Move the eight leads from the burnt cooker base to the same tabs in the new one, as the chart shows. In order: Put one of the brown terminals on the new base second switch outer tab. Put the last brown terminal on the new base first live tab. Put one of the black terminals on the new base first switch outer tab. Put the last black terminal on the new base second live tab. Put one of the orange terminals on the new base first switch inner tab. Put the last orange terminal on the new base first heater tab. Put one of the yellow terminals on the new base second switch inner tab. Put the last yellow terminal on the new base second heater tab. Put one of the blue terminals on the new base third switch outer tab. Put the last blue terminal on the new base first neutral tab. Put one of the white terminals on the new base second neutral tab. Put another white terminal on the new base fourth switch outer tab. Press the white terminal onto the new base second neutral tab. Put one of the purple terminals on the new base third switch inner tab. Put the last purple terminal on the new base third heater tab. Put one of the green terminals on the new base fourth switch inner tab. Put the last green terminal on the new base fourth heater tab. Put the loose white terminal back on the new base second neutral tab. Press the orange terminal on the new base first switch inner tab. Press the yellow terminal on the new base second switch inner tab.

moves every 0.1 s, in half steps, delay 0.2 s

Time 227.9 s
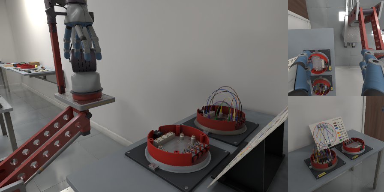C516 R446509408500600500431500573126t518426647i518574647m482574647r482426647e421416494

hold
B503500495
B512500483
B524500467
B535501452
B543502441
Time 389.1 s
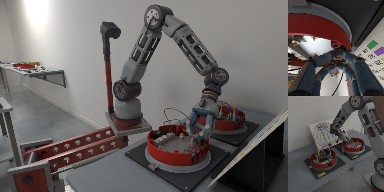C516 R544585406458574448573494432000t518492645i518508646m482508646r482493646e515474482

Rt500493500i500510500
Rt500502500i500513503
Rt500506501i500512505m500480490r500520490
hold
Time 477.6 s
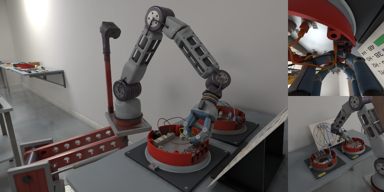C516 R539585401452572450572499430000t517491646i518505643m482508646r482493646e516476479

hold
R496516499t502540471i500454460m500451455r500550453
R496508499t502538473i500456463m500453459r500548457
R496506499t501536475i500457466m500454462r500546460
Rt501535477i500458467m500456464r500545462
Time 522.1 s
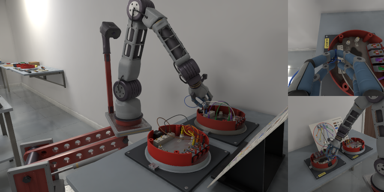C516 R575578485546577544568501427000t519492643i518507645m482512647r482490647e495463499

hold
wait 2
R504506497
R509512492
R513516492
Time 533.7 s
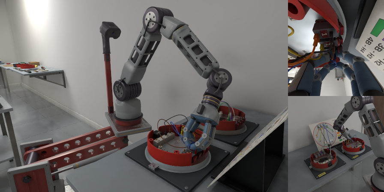C516 R538585391457579456565493424000t517490644i518505645m482507647r482492647e514478473

R500510498
R502504498
R502502498
hold
hold
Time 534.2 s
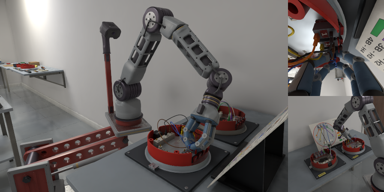C516 R538585391456579457565494424000t518490644i518505645m482507647r482492647e514478473

Rt500504497i500486493m500456467r500544467
Rt500488500i500512502m500468481r500532481
Rt500485499i500511502
Rt500485499i500511501
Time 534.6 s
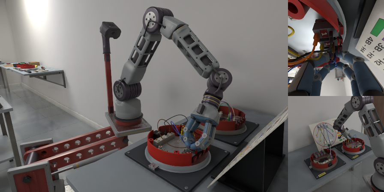C516 R538585391457579456565493424001t518488644i518504645m482507647r482492647e514478473

Rt500490500i500507501
Rt500499501i500501500
hold
R498502502
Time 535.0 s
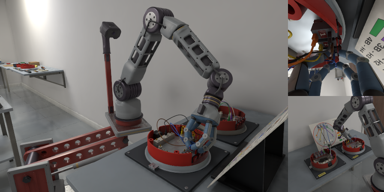C516 R538585391457579456565493424022t518478642i518516646m482507648r482492648e514478473

hold
hold
R498496502505500505500
R499492504508502509500
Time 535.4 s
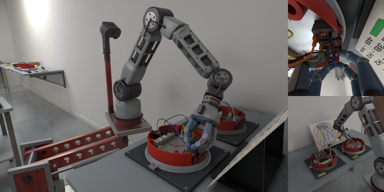C516 R538585391456579456565493424019t518479643i518515646m482507648r482492648e514478473

R499494504505502505500t500497501i500496500
R500498502
Rt500498501i500497500
hold
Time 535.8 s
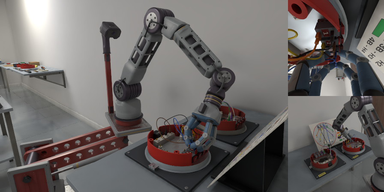C516 R538584392453578459564498423018t518479643i518512646m482508648r482492648e515478472

Rt501503503i500497500m500473485r500527485
Rt501509505
hold
Rt501507502
Ri500497500
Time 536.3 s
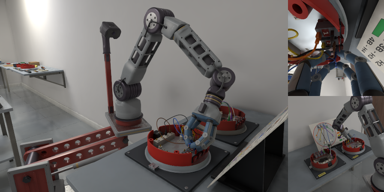C516 R538584392453578459564499423011t519483648i518510646m482508648r482492648e515478472

Ri500496501m500480490r500520490
Rt500502500i500495501
hold
hold
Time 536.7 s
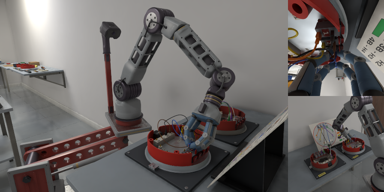C516 R538584392453578459564498423006t519487649i518509647m482508648r482492648e515478472

hold
Rt499508498i500495498m500497499r500503499
Rt499511498
Rt499509498
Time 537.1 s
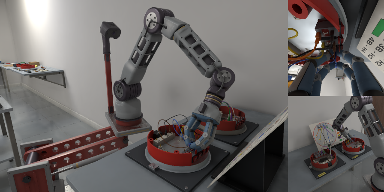C516 R538584392453578459564498423004t519488649i518508649m482508648r482491648e515478472

Rt500519490i500474486m500474486r500525487
Rt500533478i500455467m500456468r500543469
Rt500542467i500446449m500446450r500553451
Rt500541468
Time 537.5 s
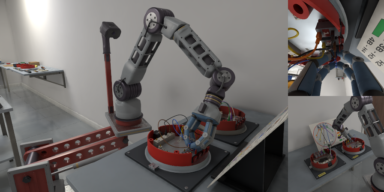C516 R538584392453578459564499423000t518492648i518508648m482508648r482492648e515478472

Ri500447450m500448451r500551452
Rt500540469
hold
hold
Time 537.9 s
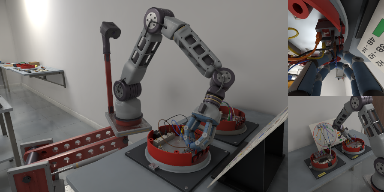C516 R538584392453578459564499423000t518493647i518507648m482508647r482493647e515478472

R500498500495498497500t500541466i500445446m500446447r500553448
R498500500491496493500t500542464i500444442m500445444r500554445
R498506500493496493500t500543464
R500512498
R499518496m500445443r500554444
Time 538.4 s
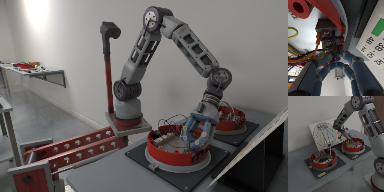C516 R537585392457578455566493425000t518494646i518508648m482508647r482493647e513477474

R500522498
hold
hold
R498522498
R498520498
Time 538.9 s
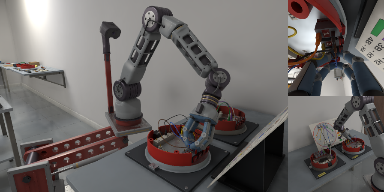C516 R537585392458578455566492425000t517493646i518507647m482508647r482493647e513477474

R500510500
R500502500
R500500500
hold
hold
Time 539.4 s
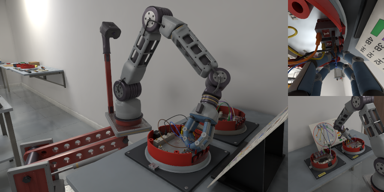C516 R537585392457578455566493425000t517493646i518507647m482508647r482493647e513477474

Rt500513492i500470482
Rt500483499i500511500
Rt500480498i500511499
Rt500480497i500511498
Rt500494500i500507500
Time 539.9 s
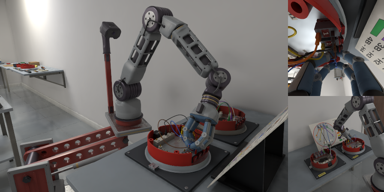C516 R537585392457578455566493425012t517483645i518511646m482508647r482493647e513477474

Rt500500504i500499501
hold
hold
hold
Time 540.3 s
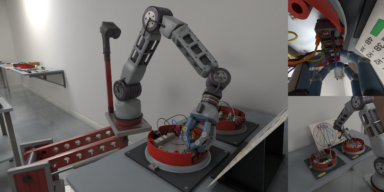C516 R538585392457578455566493425018t517483645i518516647m482508647r482493647e513477474

Ri500497500
Rt500498502
hold
hold
R500496500
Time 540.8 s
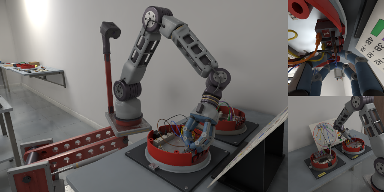C516 R538585392457578455566493425013t517484646i518513647m482508647r482493647e513477474

R500490502
R503486504
R507486507
R510486508
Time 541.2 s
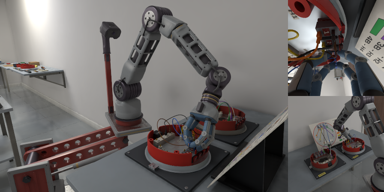C516 R538583392457578455566493425015t517482647i518512647m482508647r482493647e513476475

R512486508t500500501
R516484501
R517482495
R511488496
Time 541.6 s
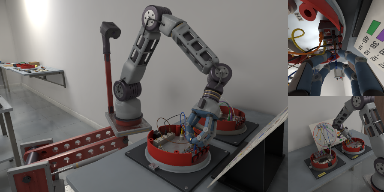C516 R540580393457578455566493425016t517480648i518512647m482508647r482493647e513476476

hold
R502498500
hold
Rt501509498i500496499
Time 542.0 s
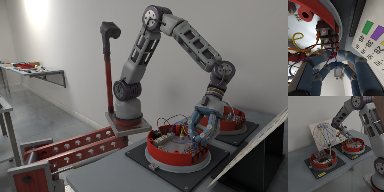C516 R542579393457578455566493425016t517480649i518512647m482508647r482493647e513476476

Rt501512498
hold
Ri500498500
hold
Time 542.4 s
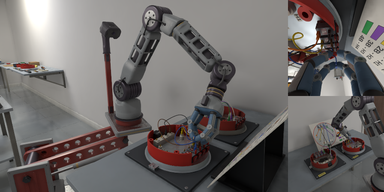C516 R542579393457578455566493425005t518488648i518509646m482508647r482493647e513476476

hold
hold
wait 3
R500490500507500495500
R500480498514500487500
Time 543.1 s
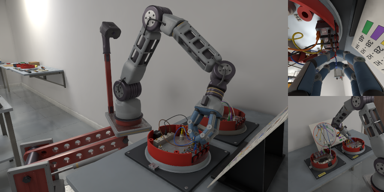C516 R542579393457578455566493425002t518490648i518508647m482508647r482493647e513476476

R498472498519500480500
R498468498522500476500
R494468499526498475500
R494472499526498475500
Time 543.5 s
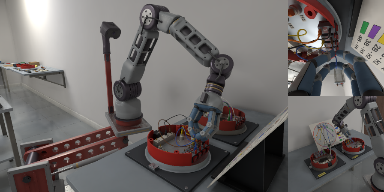C516 R542574393466587464565494424000t518492647i518508647m482508647r482493647e507473477

R492476499526498473500
R492476501526500473500
R492478501526500475500
R492480501524498475500
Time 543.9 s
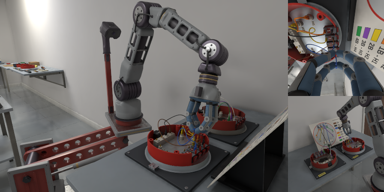C516 R541569393484597482566496425000t518492647i518508647m482508647r482493647e500471476

R490482504524498474500
R489484506526498473500
R489484506526498473500
R487486508526500473500
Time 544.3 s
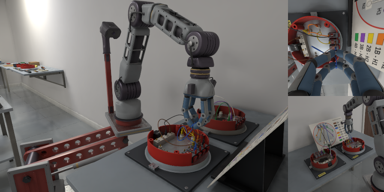C516 R539564395503600500566498425000t518492647i518508647m482508647r482493647e495471473

R487488508526500475500
R487488508526498475500
R486490511524498474500
R484492511524498474500
